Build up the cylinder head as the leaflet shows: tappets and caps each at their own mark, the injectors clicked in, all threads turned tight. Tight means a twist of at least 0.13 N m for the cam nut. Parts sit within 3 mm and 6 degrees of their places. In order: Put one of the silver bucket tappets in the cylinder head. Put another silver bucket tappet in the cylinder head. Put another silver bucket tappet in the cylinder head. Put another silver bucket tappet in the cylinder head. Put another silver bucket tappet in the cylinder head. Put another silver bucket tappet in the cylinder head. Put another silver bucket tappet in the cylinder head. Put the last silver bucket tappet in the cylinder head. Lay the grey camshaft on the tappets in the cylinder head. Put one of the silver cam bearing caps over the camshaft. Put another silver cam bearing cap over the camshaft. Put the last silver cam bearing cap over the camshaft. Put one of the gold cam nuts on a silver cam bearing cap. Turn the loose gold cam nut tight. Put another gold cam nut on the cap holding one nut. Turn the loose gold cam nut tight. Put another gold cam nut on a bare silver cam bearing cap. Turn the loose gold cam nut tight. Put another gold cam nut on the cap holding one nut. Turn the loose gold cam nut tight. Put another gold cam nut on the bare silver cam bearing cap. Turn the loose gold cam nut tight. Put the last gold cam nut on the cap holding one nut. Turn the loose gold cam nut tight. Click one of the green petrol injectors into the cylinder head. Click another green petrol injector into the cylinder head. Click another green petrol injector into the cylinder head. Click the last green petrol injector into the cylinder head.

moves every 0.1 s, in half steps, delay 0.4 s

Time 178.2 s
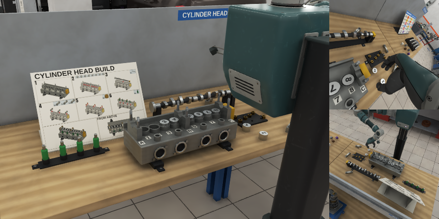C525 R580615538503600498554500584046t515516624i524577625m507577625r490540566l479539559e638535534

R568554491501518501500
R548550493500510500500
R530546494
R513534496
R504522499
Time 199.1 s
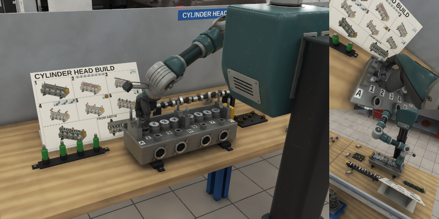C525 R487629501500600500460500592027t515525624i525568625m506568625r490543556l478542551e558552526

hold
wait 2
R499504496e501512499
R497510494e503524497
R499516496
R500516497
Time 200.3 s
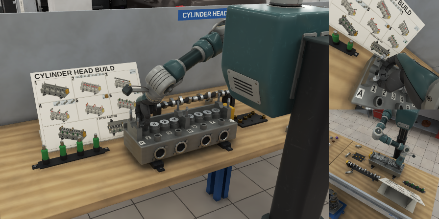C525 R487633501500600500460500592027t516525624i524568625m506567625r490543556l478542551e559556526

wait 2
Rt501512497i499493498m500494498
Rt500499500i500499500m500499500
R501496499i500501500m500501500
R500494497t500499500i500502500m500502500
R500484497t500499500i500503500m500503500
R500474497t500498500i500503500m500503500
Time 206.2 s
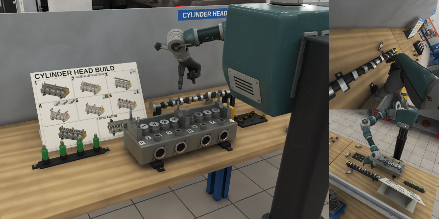C525 R531620575508599487560506580072t515488623i515605623m506544575r490540566l478540559e590547539

R511522517
R503516503
R500510497
hold
hold
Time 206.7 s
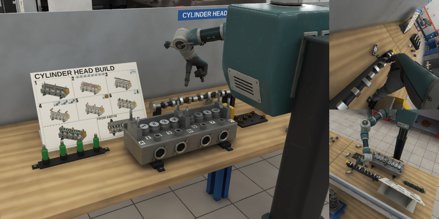C525 R540623590506599485570507572072t515488623i515605623m506544574r490540566l478540559e589549539

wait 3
R499496496
hold
R499496496
hold
hold
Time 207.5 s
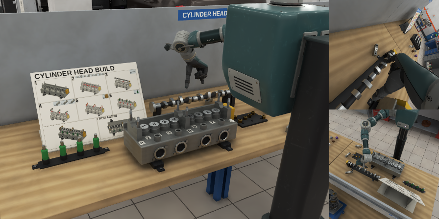C525 R540625590506599485569506572072t515488623i515605623m506544574r490540566l478540559e589551539

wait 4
R502512496
R503526494
R504546493
R504556493501500499500
R503556494
R502544496
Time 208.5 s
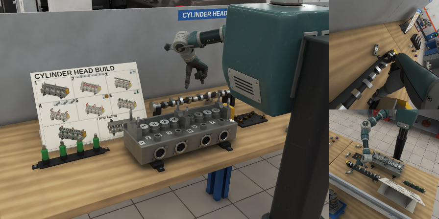C525 R540627590506599485569506572072t515488623i515605623m506544574r490540566l478540559e589551539

R499532496
R499526496
R500518497
R500514497
R500508497
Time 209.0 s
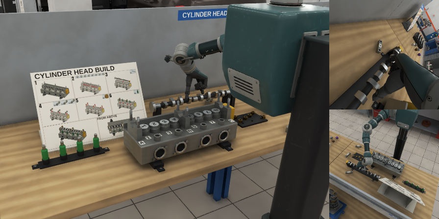C525 R541639589507599486569505572072t515488623i515605623m506544574r490540566l478540559e587557537

hold
hold
hold
Rt500504501i499488502
Rt500505501
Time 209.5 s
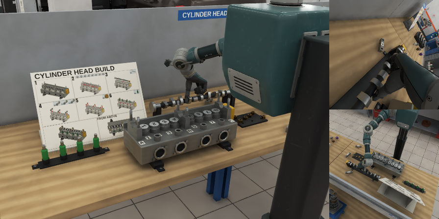C525 R541643590507599486569505572072t515487623i515606623m506544574r490540566l478540559e585560536

Rt500504501
Ri499492501
R500498494t501509502i500491501
Rt501536502i501466499m500500497r500500498l501500499
Rt503561494i504444489r500500497l501500497
Rt505570487i506434480m500500497
R502496496i506433479m500500497r500500497
R503490497501498499500t505564484i506431477m500500497r500500497l500500498
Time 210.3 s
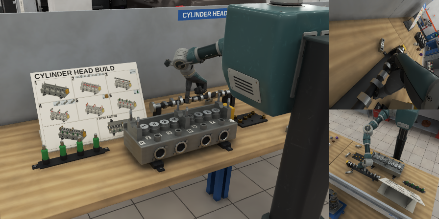C525 R541643590507599486569505572064t515491624i516596625m506544574r490540566l478540559e585560536

R506482500501496499500t505559484i507427477m500500497l500500498
R504474502503494497500t504557484m500500497r500500497l500501498
R503466503i506425480m500500497r500500497l501501498
R503460503t504558481i506427483m500500497l500501498
R503464503
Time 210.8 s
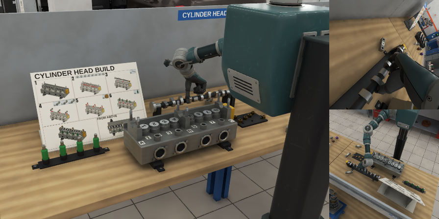C525 R540643589506599485569507572052t515505626i516601622m506544570r490540562l479540556e585560536

Ri506426484m500500497r499501498l500501498
R505466506503500500500
R505466506
Rm500501499r500502499l500500499
hold
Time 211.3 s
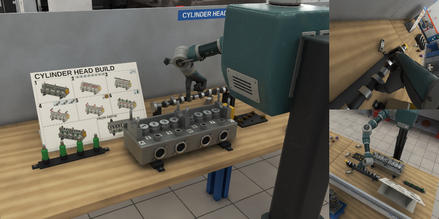C525 R540641588508599485567506574049t517509626i515604620m506544565r491540558l479541553e587558537

R504470504
R504458502
R500444489
R495436472
R488432449
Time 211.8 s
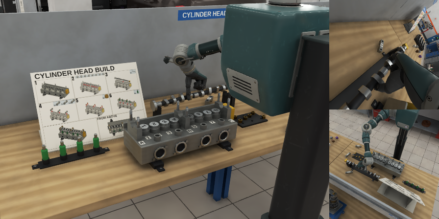C525 R540639588508599485566506575050t518510626i516604620m506544563r490542556l478542551e588557538

R477438426501498501500
R472442414t503552482
R471444410
R473444413
R475444411e484472501
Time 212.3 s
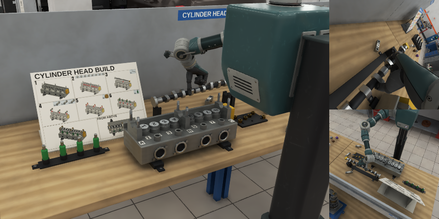C525 R540630583508599486567506574048t518513626i516607619m506545563r490542556l478541551e592552539

R475444411501498499500
R475446409
R475448409
R476448410
R476446410
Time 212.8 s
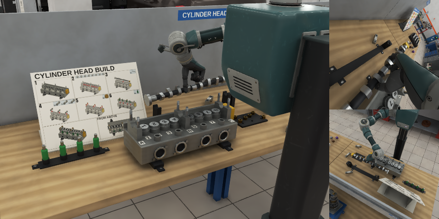C525 R533619562507599486566506575048t517513626i516607619m506545563r490542556l478541551e592547540

R476448410499498499500t505552482i506422485
R475448411
R477452414e436364472
R481468424e425328458
R486484442t501553481i508423486e442390461
